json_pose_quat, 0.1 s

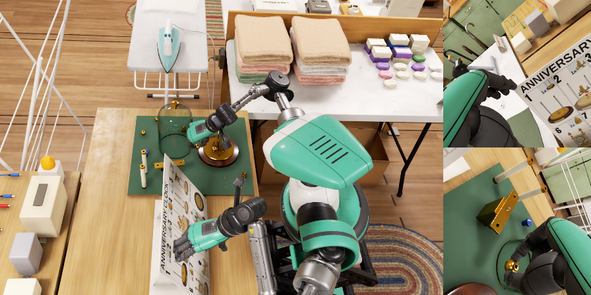R 434 -303 143, -5 -34 -94, 98 14 -10, 5, tips 15 33 125, 16 62 126, 7 44 64, -10 41 57, -22 41 52. L 436 240 339, 0 0 -100, -100 0 0, 96, tips 15 12 123, 21 -106 124, 4 -106 125, -13 -107 122, -28 -104 102. Base. Camera 482 803 1336, -8 -67 -73, -100 4 7
{"right": {"position": [0.434, -0.303, 0.143], "rotation": [0.093, 0.639, 0.750, -0.145], "gripper": 0.005, "thumb": [0.015, 0.033, 0.125], "index": [0.016, 0.062, 0.126], "middle": [0.007, 0.044, 0.064], "ring": [-0.010, 0.041, 0.057], "little": [-0.022, 0.041, 0.052]}, "left": {"position": [0.436, 0.240, 0.339], "rotation": [0.000, 0.707, -0.707, 0.002], "gripper": 0.096, "thumb": [0.015, 0.012, 0.123], "index": [0.021, -0.106, 0.124], "middle": [0.004, -0.106, 0.125], "ring": [-0.013, -0.107, 0.122], "little": [-0.028, -0.104, 0.102]}, "base": [0.000, 0.000, 0.000]}

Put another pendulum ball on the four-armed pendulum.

{"right": {"position": [0.425, -0.342, 0.181], "rotation": [0.104, 0.570, 0.803, -0.141], "gripper": 0.000, "thumb": [0.016, 0.043, 0.122], "index": [0.017, 0.053, 0.123], "middle": [0.007, 0.044, 0.065], "ring": [-0.011, 0.042, 0.057], "little": [-0.021, 0.041, 0.052]}, "left": {"rotation": [-0.001, 0.707, -0.707, 0.002]}}
